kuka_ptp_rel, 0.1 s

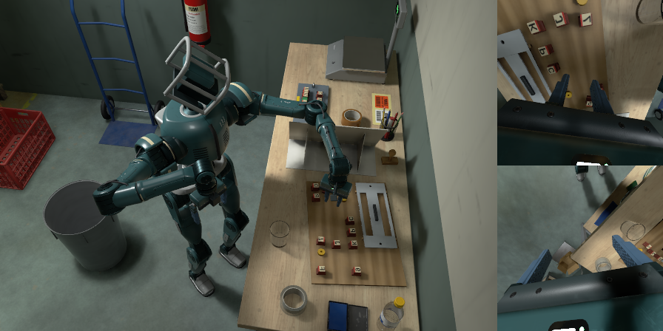R joints 132 52 -104 115 -59 98 -118, 360 -210 346, 0 0 -100, 0 100 0, 110. L joints 90 35 -89 72 90 -92 144, 566 228 172, 0 0 -100, -95 -30 0, 39. Torso joints 495. Base. Camera 1075 -670 1560, -48 43 -76, 69 72 -3

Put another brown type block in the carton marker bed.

L: PTP_REL {A1 -1.34, A2 -3.42, A3 -0.02, A4 -3.28, A5 -0.83, A6 1.22, A7 4.07}
